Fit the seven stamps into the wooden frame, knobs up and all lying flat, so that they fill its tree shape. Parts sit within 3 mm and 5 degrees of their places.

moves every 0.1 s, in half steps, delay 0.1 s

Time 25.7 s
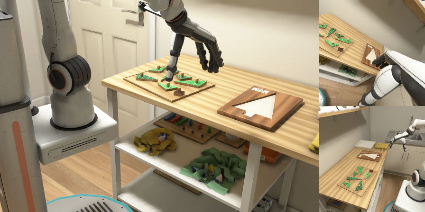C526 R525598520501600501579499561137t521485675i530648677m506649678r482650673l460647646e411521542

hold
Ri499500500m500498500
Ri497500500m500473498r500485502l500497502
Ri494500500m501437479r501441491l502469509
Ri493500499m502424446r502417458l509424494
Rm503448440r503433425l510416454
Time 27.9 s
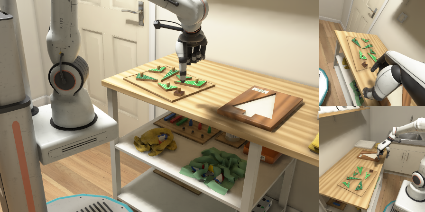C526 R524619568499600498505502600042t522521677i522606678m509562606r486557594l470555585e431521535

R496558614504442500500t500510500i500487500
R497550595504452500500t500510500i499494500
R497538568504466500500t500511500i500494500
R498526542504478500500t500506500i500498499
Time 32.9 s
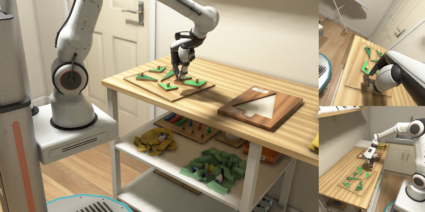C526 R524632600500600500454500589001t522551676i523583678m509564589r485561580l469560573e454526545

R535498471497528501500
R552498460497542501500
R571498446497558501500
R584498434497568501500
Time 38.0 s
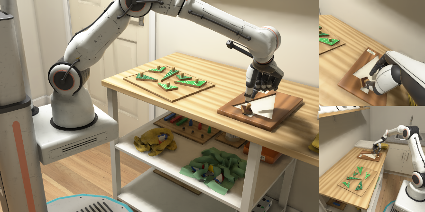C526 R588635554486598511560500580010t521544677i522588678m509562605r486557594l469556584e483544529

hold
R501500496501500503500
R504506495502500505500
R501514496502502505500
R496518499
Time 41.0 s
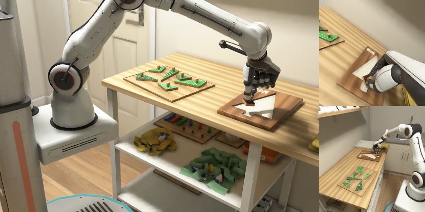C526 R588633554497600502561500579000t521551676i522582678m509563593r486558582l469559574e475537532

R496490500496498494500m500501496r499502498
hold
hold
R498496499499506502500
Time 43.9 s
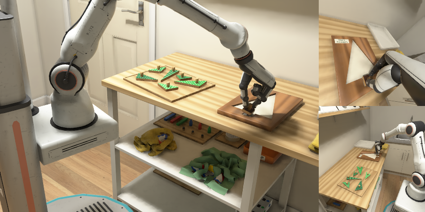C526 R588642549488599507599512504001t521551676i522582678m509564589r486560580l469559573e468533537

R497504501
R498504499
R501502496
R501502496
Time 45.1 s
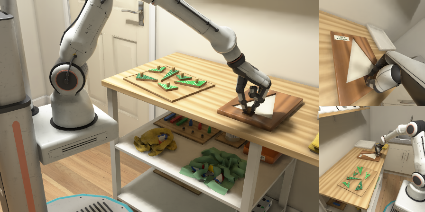C526 R587645549499600498600501503001t521551676i522583678m509564589r486560580l469559573e464530539

hold
Rt501506498i501494498r500501499
Rt500502499i500498499
Rt500499500i500501500r500499500
Rt500499500i500501500r500499500
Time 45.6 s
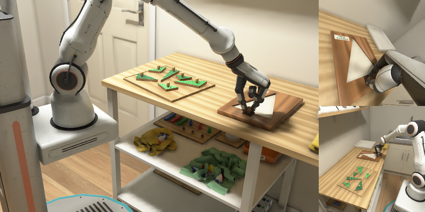C526 R587645549499600497600501503002t521550676i522583678m509564589r486560580l469559573e464531539

Rt500498500i500502500
R498498499t500498500i499502500
Rt500497500i499504500
Rt500497500m500500503r500499502l501498503
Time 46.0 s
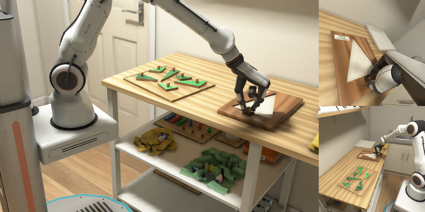C526 R587645549499600498600501503006t521548676i522585678m509564589r486559580l469559573e464531539

Rm500498510r500498509l501496504
Rt501498500m500499507l501498507
R498496499m500497507r500499505l500499505
R498488499m500498506r500500503
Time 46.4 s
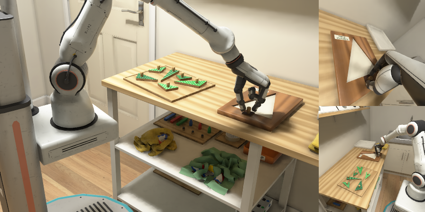C526 R587645549499600498600501503009t521545676i522589678m509562597r486557587l470556578e464531539

R497478501r500500503l500500502
R493466508500498500500m500500503r500500503l501500502
R486458518500494500500m500501502r500500503l501500502
R477458536500486500500m500501502l501500503
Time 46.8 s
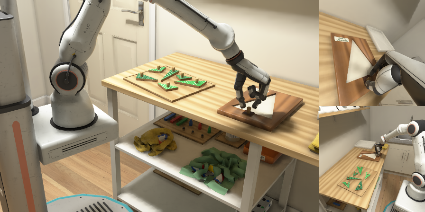C526 R586641550499600498600501503009t522545676i522589678m509560602r486557591l469556582e462530539

R465466557500480500500r500500502
R450480579500474500500m499501502
R439490596502468501500
R435498606502464501500
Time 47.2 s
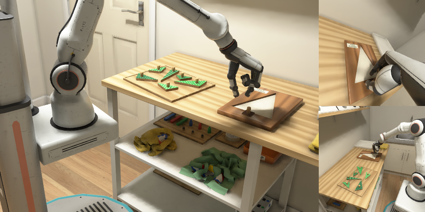C526 R578634565500600497598501521009t522545676i522589678m509561605r486557594l470556584e453526541

R434500607502462501500m500501501
R432500609503462503500
R431500610503464503500
R433498611504464501500
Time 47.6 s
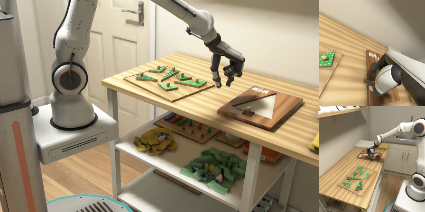C526 R565634585501600497590501544010t522545676i522589678m509562605r486557594l470556584e448524543

R430500612504462501500
R431500610503462503500
R433500611503462503500
R433498611505462504500
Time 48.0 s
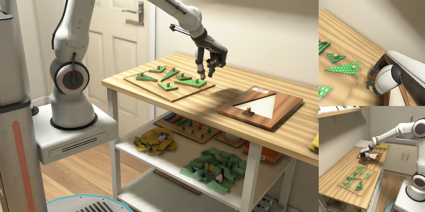C526 R549634612501600497572501570010t522545676i522589678m509562606r486557594l470556584e445524547

R434500609505462504500
R433500611504462501500
R433498611504464501500
R432500609503464503500
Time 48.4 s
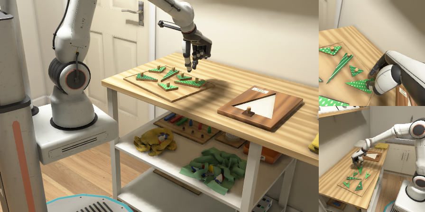C526 R535634637501600498549501587010t522545676i522589678m509562606r486557594l470556584e447526553

R436500602503466503500
R446506588505470504500
R458510569506476502500
R471514547504484501500
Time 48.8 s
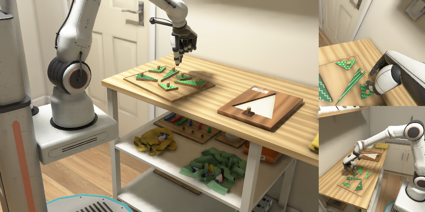C526 R523635657501600498527502596010t522545676i522589678m509562606r486557594l470556584e450529561

R483514528504490501500
R491510512
hold
hold
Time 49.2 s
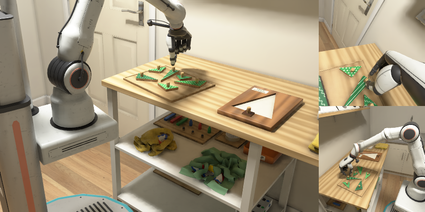C526 R519638663500600499521501598010t522545676i522589678m509562606r486557594l470556584e451530564

hold
hold
hold
R501498496
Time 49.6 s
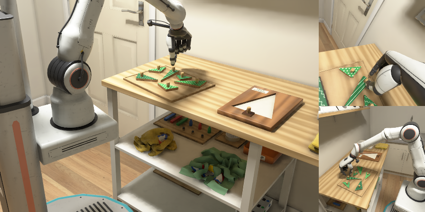C526 R519638663500600500521500598010t522545676i522589678m509562606r486557594l470556584e451530563

hold
R501498496
hold
hold
hold
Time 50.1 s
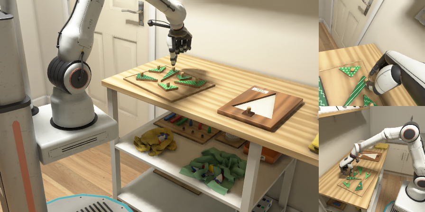C526 R520638663500600500521500598010t522545676i522589678m509562606r486557594l470556584e451530563

R498508499
R498520499
R498530499
R499530497
R499526497
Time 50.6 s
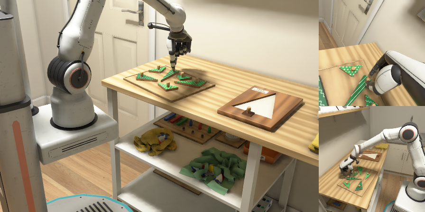C526 R520643663500600500521500598010t522545676i522589678m509562606r486557594l470556584e453531565

R499518497
hold
hold
hold
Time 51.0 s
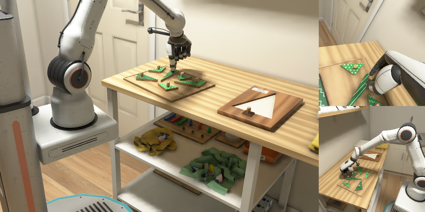C526 R520646663500600500521500598010t522545676i522589678m509562606r486557594l470556584e454532566

hold
Rt499501500i500498500
Rt499503500i500495500
hold
Rt500503500i500495500
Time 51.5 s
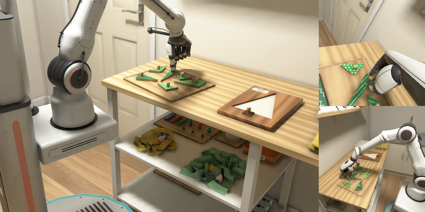C526 R520646663500600500521500598005t521547676i522585678m509562606r486557594l470556584e453532566

Rt500503500i500495500
Rt500503500i500495500
Rt500499500i500498499
R501496498t501503499i501495498m500500498r500500499l500500499
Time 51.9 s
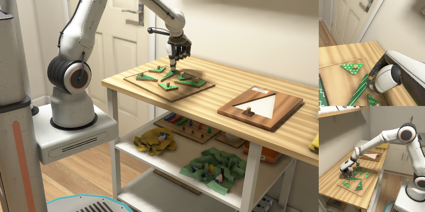C526 R520646663500600500521500598003t521548677i522582679m509562606r486557594l470556584e453532566

R501490498t501507498i501492497m500499495r500500496l500500496
R499476497t501510497i501492497l501500496
R499462497i501492498m500500495r500500496l501501496
R501452498m500500495r500500496l501501496
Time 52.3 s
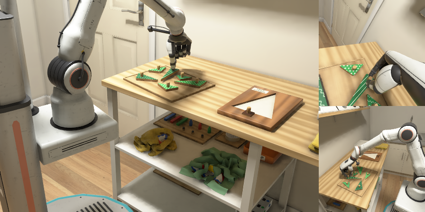C526 R520642663500600500521500598001t521549676i523580678m509562601r486557590l470556580e452531565

R500450500r500500496
R498458499m500500496r500501496l500501497
R499470497m500500496r500501496l500501497
R501484498
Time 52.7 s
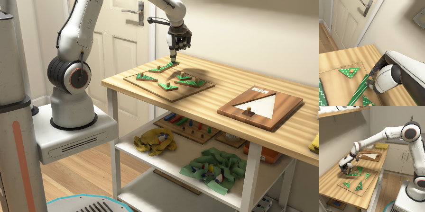C526 R520634663500600500521500598001t521549676i523580678m509562595r486558584l470557576e450529562

Rm500500496r499501496l500501497
R499498497
Rm500501496r499502498l500501498
hold
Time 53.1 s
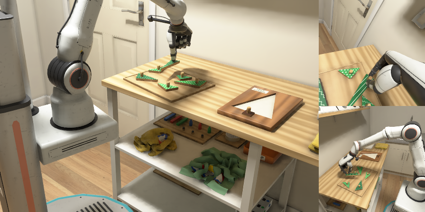C526 R520633663500600500521500598002t521549676i523580678m509563591r486559581l469559573e450529562

R506496490500504500500m500501498r500502499l500501499
R515494478500508500500
R527492459500516500500
R540494441500522500500
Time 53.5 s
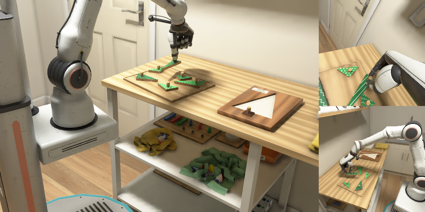C526 R522632660500600500525500597002t521549676i523581678m509564589r486560580l469560572e450528561

R557496421500532500500
R568498409500538500500
R574496400501540498500
R573498395499542497500
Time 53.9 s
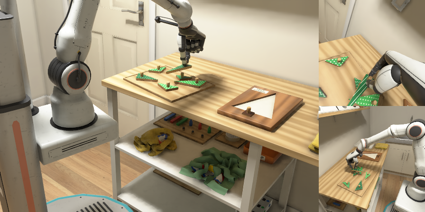C526 R537632640499600501551499586002t521549676i523581678m509564589r486560580l469560572e448526553

R576498394499542497500
R576498394499542497500
R575496396497542497500
R575498396497542497500
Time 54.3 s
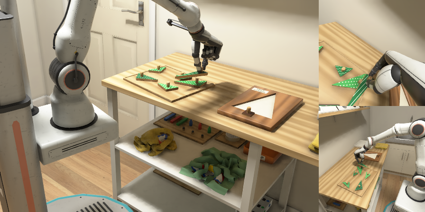C526 R553632618500600502576499565002t521549676i523581678m509564589r486560580l469560572e448525548

R577498397497542497500
R574498398496542499500
R574498398496542499500
R577498397497542497500
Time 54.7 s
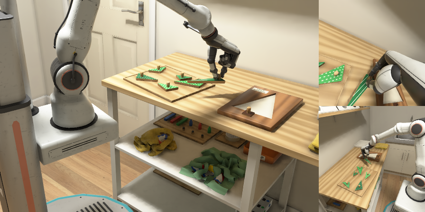C526 R570632595500600501592499538002t521549676i523581678m509564589r486560580l469560572e452526546

R577498397497542497500
R577496397497542497500
R577498397497544497500
R577498397497544497500
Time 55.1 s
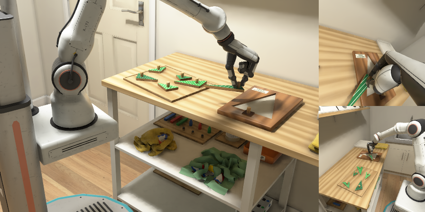C526 R584632576501600501599499511002t521549676i523581678m509564589r486560580l469560572e457528544

R573498402497540497500
R569498407495538496500
R556506423494532498500
R542516441496524499500
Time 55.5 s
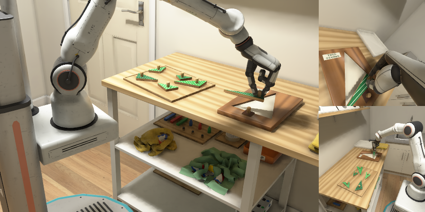C526 R601633554501600500598499479002t521549676i523581678m509564589r486560580l469560572e470534542

R526528465497516497500
R514534480497508497500
R505532493
R498524499
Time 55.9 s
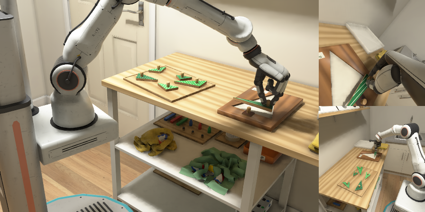C526 R605639548502600499596498472002t521549676i523581678m509564589r486560580l469560572e474537542

hold
R497502501
hold
R498498499500502500500
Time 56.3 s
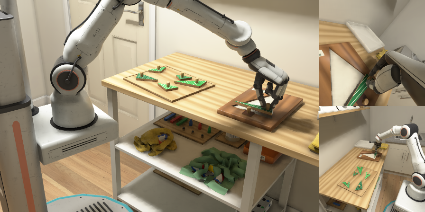C526 R605641548502600499596498472002t521549676i523581678m509564589r486560580l469560572e475538542

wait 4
R497498501
hold
hold
hold
R497498497501500498500
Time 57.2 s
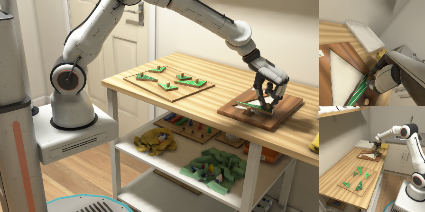C526 R605641548502600499596498471002t521549676i523581678m509564589r486560580l469560572e475538542

R497500492
R497500492503500499500
R497500497
R497502501
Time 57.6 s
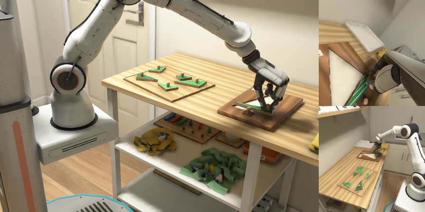C526 R604642547503600500596497471002t521549676i523581678m509564589r486560580l469560572e475537542

R497504501
R497508501
R498510499
R497508501
